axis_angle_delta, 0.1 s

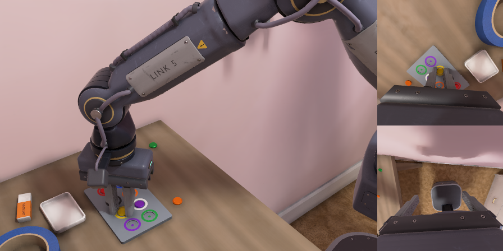R 441 64 989, 0 0 -100, 0 -100 0, 110. L 408 559 779, 0 0 -100, 84 54 0, 17. Camera -20 843 1299, 57 -60 -57, -72 -69 1

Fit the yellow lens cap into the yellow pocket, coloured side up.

right position: 0.0 0.0 0.0; rotation: 0.72 -0.69 -0.04 0.1
left position: 0.0 0.0 0.0; gripper: 2.7
